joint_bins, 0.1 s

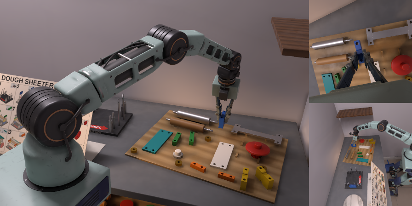R joints 20 69 6 46 2 52 -26, 751 -201 900, 26 4 -96, 11 -99 -1, 17. Torso joints 408. Base. Camera -392 -474 1509, 80 41 -44, 47 -88 2

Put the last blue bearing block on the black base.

125 115 128 144 128 123 132 1 128 128 128 128
